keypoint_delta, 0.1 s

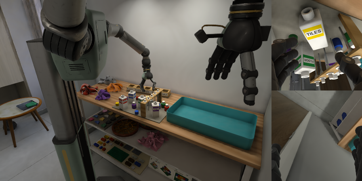R 227 159 370, 0 100 0, 0 0 100, 126, tips 0 -75 145, 23 74 147, 0 74 147, -23 74 147. L 79 545 1233, 3 88 -48, 95 -17 -26, 65, tips 0 42 145, 23 -41 146, 0 -41 147, -23 -41 147. Base. Camera 670, -2 41 91, 100 5 0

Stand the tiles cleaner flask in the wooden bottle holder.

R500500500500500500500500500 L499513508500494495503485471t500500500i500500500m500500500r500500500 B500500500
